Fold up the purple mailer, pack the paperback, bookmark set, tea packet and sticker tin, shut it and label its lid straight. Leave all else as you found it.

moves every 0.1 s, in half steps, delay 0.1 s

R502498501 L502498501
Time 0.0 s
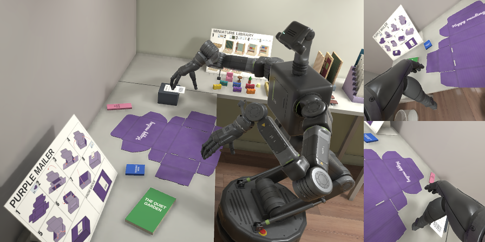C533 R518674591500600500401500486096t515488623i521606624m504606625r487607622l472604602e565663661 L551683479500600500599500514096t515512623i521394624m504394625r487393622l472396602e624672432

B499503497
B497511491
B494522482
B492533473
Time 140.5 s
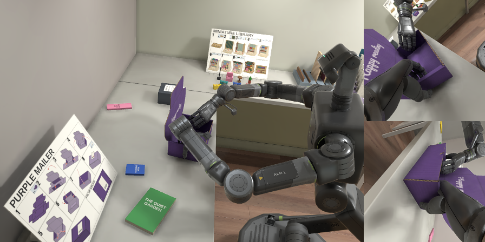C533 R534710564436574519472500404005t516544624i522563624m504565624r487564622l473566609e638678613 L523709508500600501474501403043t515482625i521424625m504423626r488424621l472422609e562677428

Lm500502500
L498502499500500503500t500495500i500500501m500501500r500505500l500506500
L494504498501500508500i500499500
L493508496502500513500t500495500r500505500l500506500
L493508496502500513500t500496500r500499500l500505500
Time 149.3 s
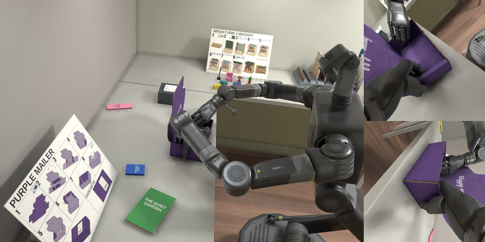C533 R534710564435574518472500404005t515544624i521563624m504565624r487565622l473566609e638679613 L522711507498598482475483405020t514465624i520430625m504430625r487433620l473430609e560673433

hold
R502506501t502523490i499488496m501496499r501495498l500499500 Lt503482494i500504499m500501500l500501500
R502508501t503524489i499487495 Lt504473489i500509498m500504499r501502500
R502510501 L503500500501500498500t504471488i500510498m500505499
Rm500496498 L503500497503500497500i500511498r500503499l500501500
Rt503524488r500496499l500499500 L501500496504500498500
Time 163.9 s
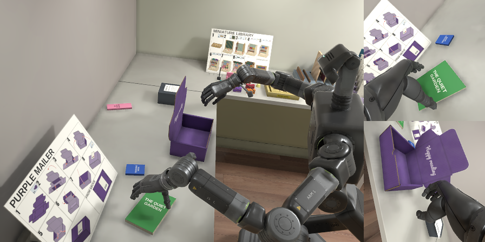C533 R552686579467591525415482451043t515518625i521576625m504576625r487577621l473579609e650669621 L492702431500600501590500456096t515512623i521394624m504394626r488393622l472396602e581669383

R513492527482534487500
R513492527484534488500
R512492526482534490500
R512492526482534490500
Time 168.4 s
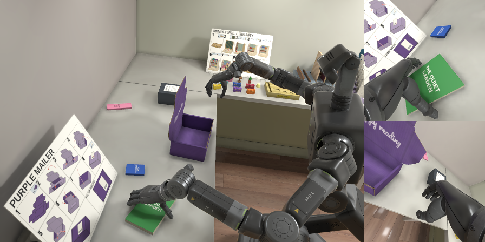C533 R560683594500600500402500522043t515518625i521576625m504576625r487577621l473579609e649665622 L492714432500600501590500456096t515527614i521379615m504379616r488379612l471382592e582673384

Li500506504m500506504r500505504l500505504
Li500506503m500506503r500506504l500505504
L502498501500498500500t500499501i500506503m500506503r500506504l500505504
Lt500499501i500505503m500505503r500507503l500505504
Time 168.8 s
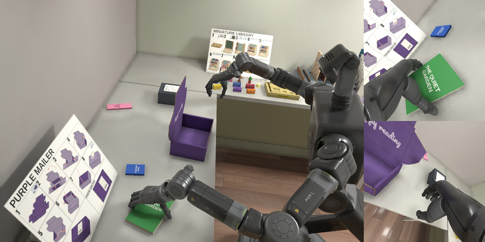C533 R560683594500600500402500522043t515518625i521576625m504576625r487577621l473579609e649665622 L492715432500600501590500456096t515521617i521388620m504387621r488386618l472389597e582673384

Lt500497502m500505503r500507503l500504503
Lt500496502i500504502m500505502r500506502l500506504
Lt500496502i500505502m500506502r500505501l500506503
Lt500495503m500506501r500505500l500504503
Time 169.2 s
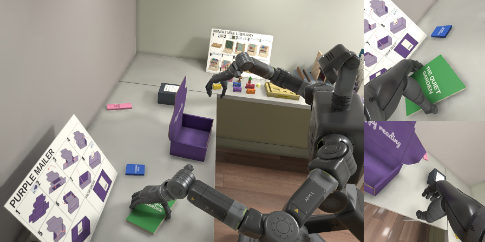C533 R560683594500600500402500522043t515518625i521576625m504576625r487577621l473579609e649665622 L492714432499600501590501456096t515518620i521393623m504390624r488394622l472396602e582673384

Lt501500500i501499500m500506501r499500500
Lr500499500l500499500
Lt500499499
L503498500
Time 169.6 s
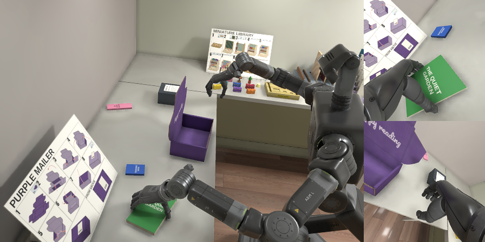C533 R560683594500600500402500522043t515518625i521576625m504576625r487577621l473579609e649665622 L492714432499600501590501456096t516518620i521392623m504393624r487394621l472398603e582673384

L503486500t499500500l500503502
L503468500t500496502i500504501m500499500r500502500l500501500
L503444503t500484504i499509503m500501500r500503501
L508434509t500473505i499516504m500506501r500504501l500499500e492474501
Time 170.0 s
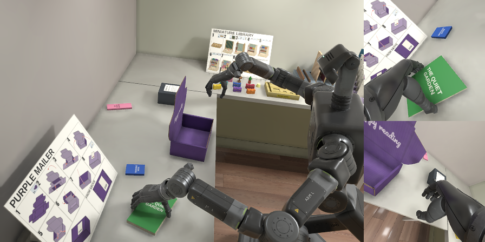C533 R559683594500600500402500522043t515518625i521576625m504576625r487577621l473579609e649665622 L492711432500600501590500456096t515516621i521395624m504394625r488395621l472400604e582672384

L525442532500502500500t500471504i499517504m500510502r500504501l500501501
R502498501 L544458559t500511498i500500499m500503500r500501500l500496498
L550474573t500515500i501496498m500504500r500503499l500499500
L531484546500502500500t500510499m500503499l500503502
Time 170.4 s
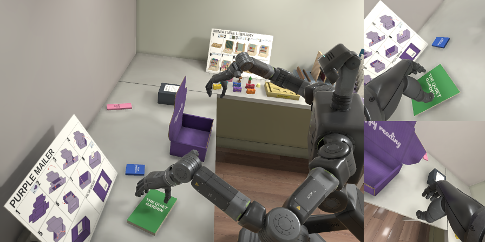C533 R560683594500600500402500522043t515518625i521576625m504576625r487577621l473579609e649665622 L498700440500600501590500456082t515501625i521407627m504401626r488399622l472397603e581669384

L512494516t500504499i500501499m500505500r500504500l500503502
Lt500499500i500504500m500505500r500505500
L501498498t500495500i500504500m500505500r500505500l500504502
Li500505500m500505500r500505500l500503502
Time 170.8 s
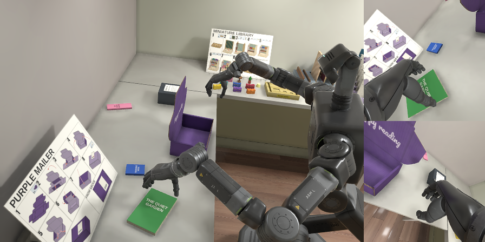C533 R559683594500600500402500522043t515518625i521576625m504576625r487577621l473579609e649665622 L500700444500600500589500455085t515507624i521407626m504407625r488405622l472400605e581669384

Li500504500m500505500r500505500
Lt500496500i500504500m500505500r500505500l500504502
Lt500496500i500504500m500505500r500505500l500505502
Lt500496500i500504500m500505500r500505500l500505502
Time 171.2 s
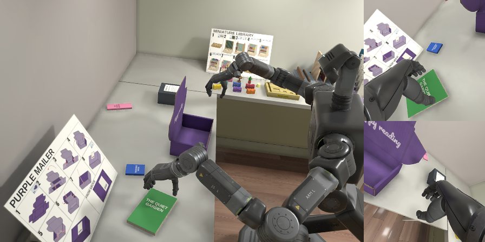C533 R559683594500600500402500522043t515518625i521576625m504576625r487577621l473579609e649665622 L500700444500600500589500455072t515499625i521412626m504413625r488411622l472406608e581669384

Lt500496500i500504500m500505500r500505500l500504501
Lt500496500i500504500m500505500r500505500l500505501
Lt500496500i500505500m500505500r500505500l500504500
Lt500496500i500505500m500505500r500505500l500505500
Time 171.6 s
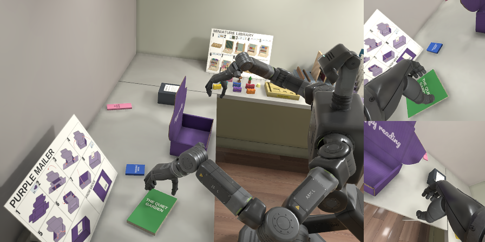C533 R559683594500600500402500522043t515518625i521576625m504576625r487577621l473579609e649665622 L500700444500600500589500455061t515494625i521417626m504420625r488417622l472413609e581669384

Lt500496500i500505500m500505500r500505500l500504500
Lt500496500i500505500m500505500r500505500l500504500
Lt500496500i500505500m500505500r500505500l500504500
Lt500496500i500505500m500505500r500505500l500504500
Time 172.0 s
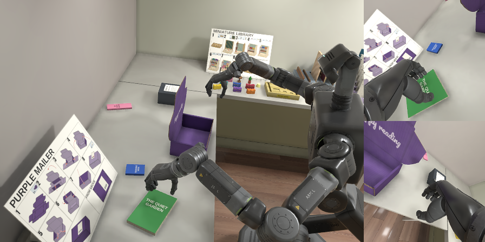C533 R559683594500600500402500522043t515518625i521576625m504576625r487577621l473579609e649665622 L500700444500600500589500455050t515490625i521424626m504426625r488423622l473419609e581669384

Lt500495500i500506500m500505500r500505500l500504500
Lt500495500i500506500m500505500r500505500l500504500
Lt500495500i500506500m500505500r500505500l500504500
Lt500494500i500506500m500505500r500505500l500504500
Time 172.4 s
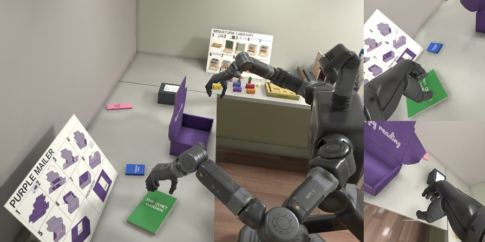C533 R559683594500600500402500522043t515518625i521576625m504576625r487577621l473579609e649665622 L500700444500600500589500455038t515484625i521431626m504432625r488430622l473424609e581669384

Lt500494500i500506500m500505500r500505500l500504500
Lt500494500i500506500m500505500r500505500l500505500
Lt500494500i500506500m500505500r500505500l500505500
Lt500494500i500506500m500505500r500505500l500505500
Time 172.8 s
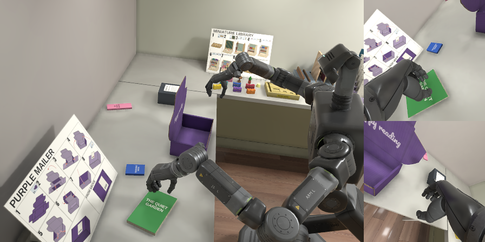C533 R559683594500600500402500522043t515518625i521576625m504576625r487577621l473579609e649665622 L500700444500600500589500455024t515477625i521438626m504439625r488436622l473429609e581669384

Lt500494500i500506500m500505500r500505500l500505500
Lt500494500i500506500m500505500r500505500l500505500
Lt500494500i500507500m500505500r500505500l500505500
Lt499494500m500506500r500505500l500505500
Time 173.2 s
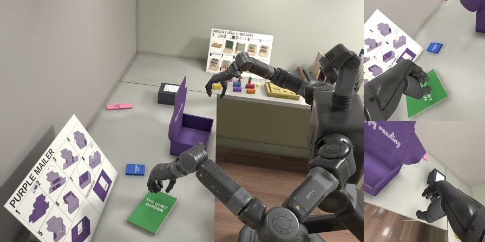C533 R559683594500600500402500522043t515518625i521576625m504576625r487577621l473579609e649665622 L500700444500600500589500455010t516470625i521445626m504445626r488442622l473436609e581669384

Lt499494499r500505500l500505500
Lt500499500i500492500m500492500r500494500l500499500
Lt500507500i500485500m500486500r500486500l500493500
Lt500513500i500480499m500482500r500482500l501490500
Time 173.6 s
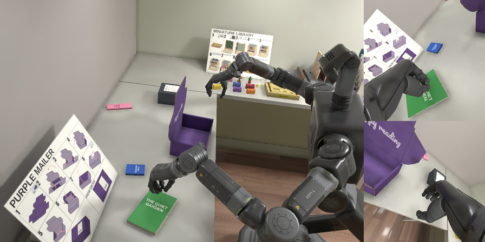C533 R559683594500600500402500522043t515518625i521576625m504576625r487577621l473579609e649665622 L500700444500600500589500455005t515465624i521446626m504444626r488443622l473439609e581669384

Lt500517500i500479500m500483500r500483500l499485500
Lt500518500i500482500m500483500l500486500
Lt500518500i500483500m500481500r500487500l500480499
Lt500518500i500483500m500486500r500486501l500482497
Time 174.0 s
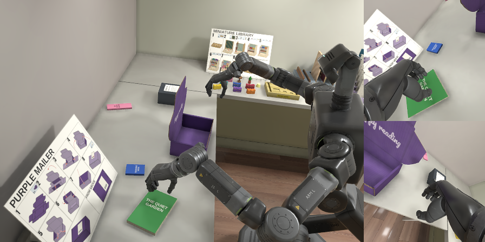C533 R559683594500600500402500522043t515518625i521576625m504576625r487577621l473579609e649665622 L500700444500600500589500455049t515485625i521420626m504422626r488423622l472421610e581669384

Lt500516500i500486500m500482500r500483501l500484495
Lt501513500i500484499m500483500r500481500l500488495
Lt500517496i500483496m500484498r500484498l500489494
Lt500518493i500482492m500486495r500483495l500488492
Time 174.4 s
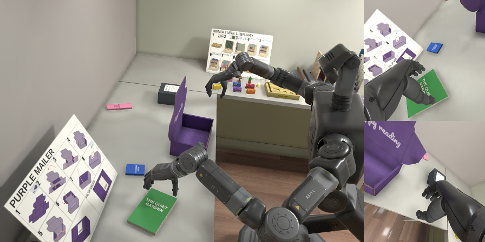C533 R559683594500600500402500522043t515518625i521576625m504576625r487577621l473579609e649665622 L500700444500600500589500455091t515506625i521399625m504400626r488401623l472399604e581669384

Lt500517492i500484492m500482491r500479489l500486490
Lt501515493i500487492m500488494l498489492
L496504489t500503498i500499499m500496498r500496498l499495496
L486512474500498500500t499501498i500500499m500498499r500500501l499496497
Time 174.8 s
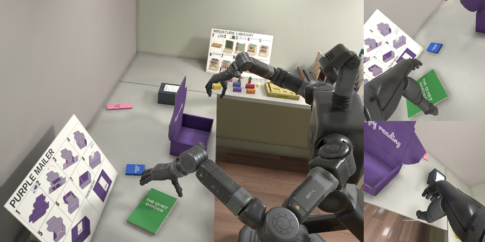C533 R559683594500600500402500522043t515518625i521576625m504576625r487577621l473579609e649665622 L500700444500600500589500455096t516526616i521380616m504382618r488379613l472387596e581669384

L478518462500496500500r500501501
L475520459t500501499l500496497
L476520458500498500500l500498498
L476520460500496500500
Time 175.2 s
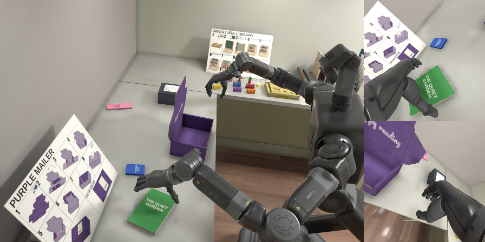C533 R559683594500600500402500522043t515518625i521576625m504576625r487577621l473579609e649665622 L495704436500600500590500456096t515525615i521381616m504381617r488380614l472384594e581670383

L484514473
hold
L501498498499500502500
hold
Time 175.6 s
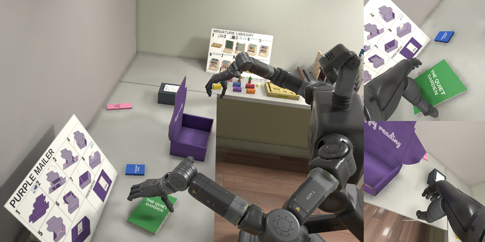C533 R559683594500600500402500522043t515518625i521576625m504576625r487577621l473579609e649665622 L492706432500600501591500458096t515525616i521381616m504380617r488380614l472384593e582670384

hold
hold
L503512500
L503528503
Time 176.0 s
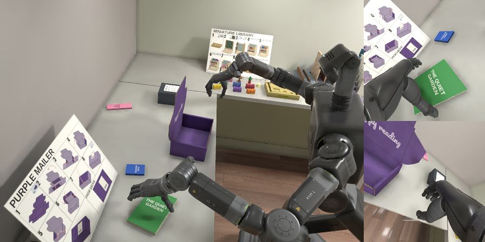C533 R559683594500600500402500522043t515518625i521576625m504576625r487577621l473579609e649665622 L492707432500600500591500458096t515525616i521381616m504380617r488380614l472384593e582671383

L503536503
L502532501
L503520500
hold
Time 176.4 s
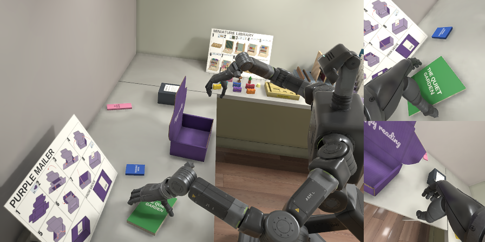C533 R559683594500600500402500522043t515518625i521576625m504576625r487577621l473579609e649665622 L493714432500600500591500458096t515525616i521381616m504380617r488380614l472384593e582673384

hold
hold
Lt500496503i500504503m500505504r500506504l500504503
L500498500t500495503
Li500504503m500506503r500506503l500503503
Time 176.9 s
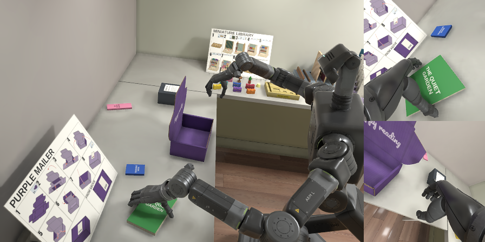C533 R559683594500600500402500522043t515518625i521576625m504576625r487577621l473579609e649665622 L493714432500600500591500458096t515523617i521383617m504383619r488383616l472386595e582673384

Li500505503m500506503r500506503l500504504
Li500505503m500506503r500505503l500506504
Lt500498501i500505503m500505503l500504503
Lt500497502i500504503m500505503r500504502l500505503
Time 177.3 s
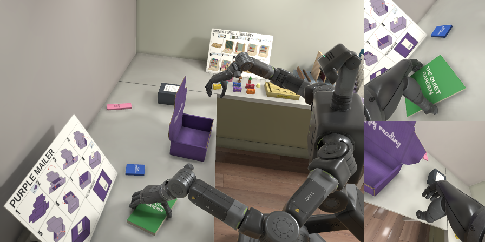C533 R559683594500600500402500522043t515518625i521576625m504576625r487577621l473579609e649665622 L492714432500600500591500458096t515520619i521389621m504390623r488390620l472392600e582673384

Lt500497502i500505503m500505502r500505501l500504503
Lt500495503i500506503m500506501r500505501l500504503
L503500500i500502501m500507500r500505500
Lt500499500r500501500l500503502
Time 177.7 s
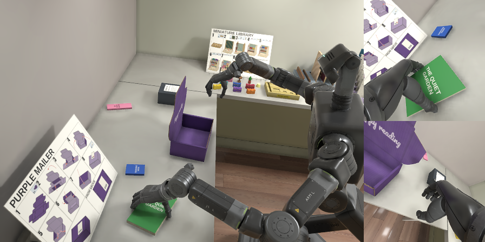C533 R560683594500600500402500522043t515518625i521576625m504576625r487577621l473579609e649665622 L492714432500600500591500458096t515518621i521393624m504395625r488395621l472396603e582673384

Lt500492503i500502501m500501500r500501500l500504502
Lt500483505i500507502m500502501r500502501
Lt500476506i500511503m500504501r500504501
Lt500474506i500511503m500506501
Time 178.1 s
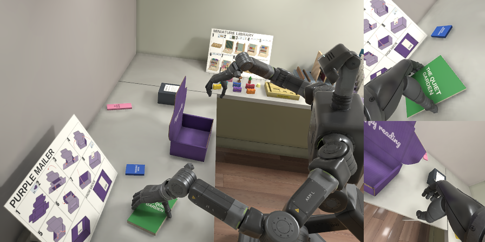C533 R560683594500600500402500522043t515518625i521576625m504576625r487577621l473579609e649665622 L493714432500600500591500458096t515517621i521394624m504395625r488395621l472400605e582673384

Lt500476505m500507501
Lr500505501
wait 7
L503502500502500504500t499482505i500508503m500505501r500504501
L504504498503500508500t499486504i500506502m500504501r500503501
